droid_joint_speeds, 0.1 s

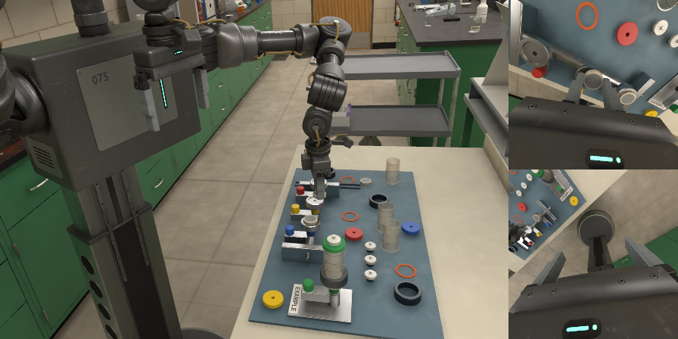R joints 136 9 -85 124 -69 43 -145, 314 -33 496, 0 0 -100, 0 -100 0, 110. L joints 85 62 -112 129 -70 -19 14, 348 377 130, 0 0 -100, 64 -77 0, 34. Torso joints 842. Camera 873 -484 738, -59 67 -46, 78 62 -9

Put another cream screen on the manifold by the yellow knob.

[0.01, -0.01, 0.01, 0.01, 0.00, 0.00, 0.02, 0.00, -0.01, 0.05, -0.01, 0.16, -0.04, -0.06, 0.10, 0.79, 0.000]
